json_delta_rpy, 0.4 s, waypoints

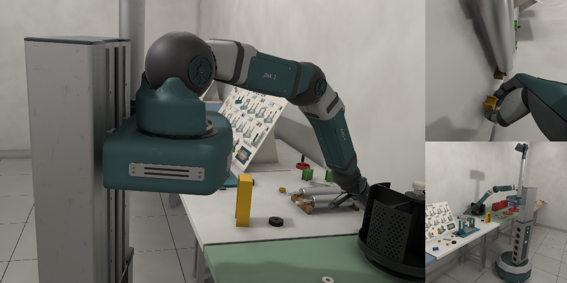R 630 496 869, 67 -7 -74, 10 100 0, 18, tips 15 30 124, 21 62 125, 4 63 125. Base. Camera 132 -667 1389, -2 96 -26, 100 3 6

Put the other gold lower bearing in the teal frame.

{"arm": {"position": {"x": -47.8, "y": -20.0, "z": 36.8}, "rotation": {"roll": 0.1, "pitch": -0.1, "yaw": 1.5}, "grip": 0.04, "thumb": {"thumb_x": 1.7, "thumb_y": 16.5, "thumb_z": -4.9}, "index": {"index_x": -0.5, "index_y": -10.8, "index_z": -3.8}, "middle": {"middle_x": 0.3, "middle_y": -5.6, "middle_z": -2.0}}}
